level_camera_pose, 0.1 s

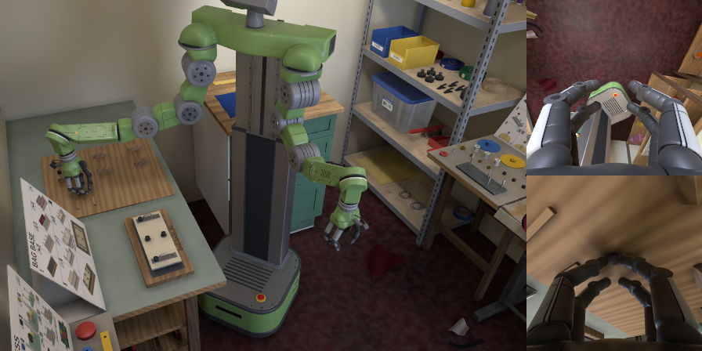R -661 1183 1442, 17 98 -2, 11 0 99, 14, tips 18 -15 146, 18 15 147, -18 13 146, -18 -13 146. L 302 1086 1101, 0 100 0, -83 0 -56, 40, tips 18 28 147, 18 -28 146, -18 -28 146, -18 28 146. Base. Camera 2031, 3 60 80, 100 -4 0
R335796610517598498511500599014t500500500i500500500m500500500r500500500 L576771525500600500417500444040t500500500i500500500m500500500r500500500 B500500500

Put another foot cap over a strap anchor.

R335796610517598498511500599013t500502500i500497499m500496500r500504500
